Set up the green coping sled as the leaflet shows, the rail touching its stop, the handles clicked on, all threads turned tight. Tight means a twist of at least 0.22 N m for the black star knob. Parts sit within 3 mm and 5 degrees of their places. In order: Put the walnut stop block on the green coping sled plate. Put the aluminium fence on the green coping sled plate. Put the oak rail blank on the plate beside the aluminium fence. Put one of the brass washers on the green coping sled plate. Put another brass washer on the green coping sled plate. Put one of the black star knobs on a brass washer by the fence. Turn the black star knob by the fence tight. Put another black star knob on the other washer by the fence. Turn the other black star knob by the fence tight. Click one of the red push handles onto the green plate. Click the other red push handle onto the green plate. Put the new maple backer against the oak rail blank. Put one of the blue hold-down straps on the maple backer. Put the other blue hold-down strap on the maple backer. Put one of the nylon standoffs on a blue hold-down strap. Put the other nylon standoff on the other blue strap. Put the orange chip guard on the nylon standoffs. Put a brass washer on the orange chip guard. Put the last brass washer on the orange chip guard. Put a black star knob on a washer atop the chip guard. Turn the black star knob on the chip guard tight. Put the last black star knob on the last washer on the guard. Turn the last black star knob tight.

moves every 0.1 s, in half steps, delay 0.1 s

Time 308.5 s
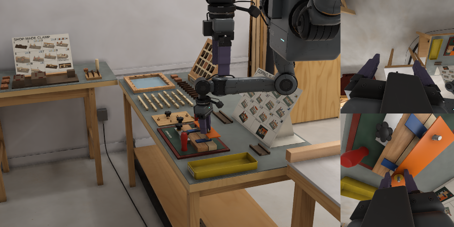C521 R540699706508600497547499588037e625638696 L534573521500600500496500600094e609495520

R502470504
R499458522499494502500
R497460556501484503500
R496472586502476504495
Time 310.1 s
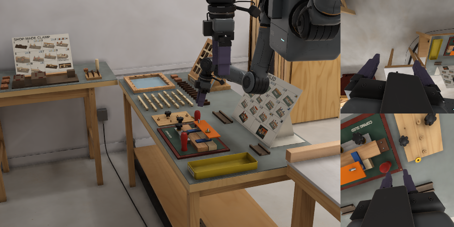C521 R535690775473596496481499598033e583636699 L534573521500600500496500600094e609495520

R493508584496478528500
R494526570496480523500
R495550553497486517500
R500564528498492508500
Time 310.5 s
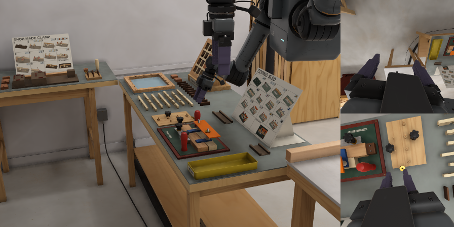C521 R533694792456589486465497594033e575631718 L534573522500600500496500600094e609495520

R503556511
R502538501
R501518498
R500506500
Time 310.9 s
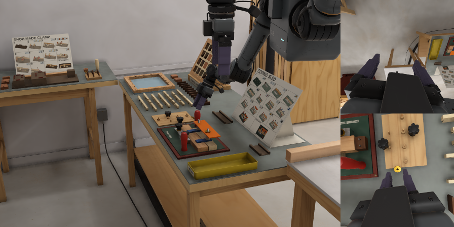C521 R533704794454588484463497593033e579632723 L534573521500600500496500600094e609495520

R500502500
hold
hold
hold
R494514499497504501503
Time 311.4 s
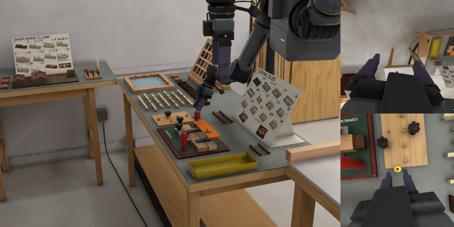C521 R533705795454588485463497593033e580632722 L534573521500600500496500600094e609495520

R490528497496508500500
R485542494496508500500
R482548494496508500500
R486538496497506498500
